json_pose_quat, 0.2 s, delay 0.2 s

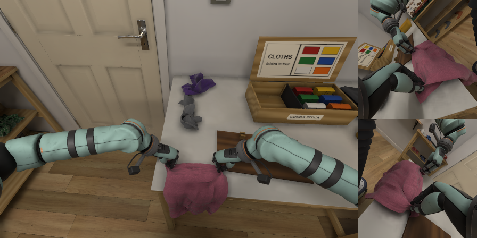R 432 -103 33, 0 0 -100, 23 97 0, 0, tips 12 34 105, 18 42 106, 2 40 105. L 432 70 32, 0 0 -100, -26 97 0, 0, tips 12 -37 105, 19 -45 106, 4 -36 104. Base. Head 5 38. Camera 159 7 563, 68 7 -73, 9 -100 -1
{"right": {"position": [0.432, -0.103, 0.033], "rotation": [0.001, -0.116, -0.993, 0.001], "gripper": 0.000, "thumb": [0.012, 0.034, 0.105], "index": [0.018, 0.042, 0.106], "middle": [0.002, 0.040, 0.105]}, "left": {"position": [0.432, 0.070, 0.032], "rotation": [0.001, -0.132, 0.991, 0.000], "gripper": 0.000, "thumb": [0.012, -0.037, 0.105], "index": [0.019, -0.045, 0.106], "middle": [0.004, -0.036, 0.104]}, "base": [0.000, 0.000, 0.000], "head": [0.088, 0.664]}

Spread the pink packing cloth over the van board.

{"right": {"position": [0.451, -0.103, 0.033], "thumb": [0.016, 0.063, 0.090], "index": [0.015, 0.021, 0.095], "middle": [0.004, 0.033, 0.101]}, "left": {"position": [0.452, 0.070, 0.033], "thumb": [0.016, -0.066, 0.091], "index": [0.015, -0.023, 0.095], "middle": [0.004, -0.030, 0.100]}}
